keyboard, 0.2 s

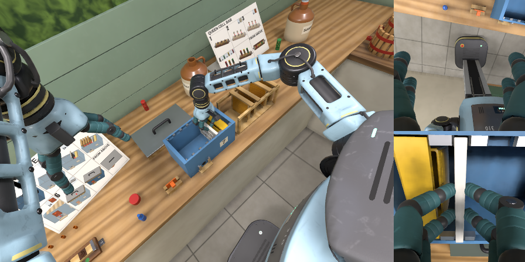R -62 679 510, 0 100 0, -75 0 -67, 6, tips 19 -10 130, 19 12 131, -19 11 131, -19 -11 130. L -247 295 172, 0 100 0, 65 0 76, 112, tips 19 66 131, 19 -66 131, -19 -66 131, -19 66 131. Base. Camera 1673, -12 81 57, 99 15 0

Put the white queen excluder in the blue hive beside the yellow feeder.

R> f2 x6
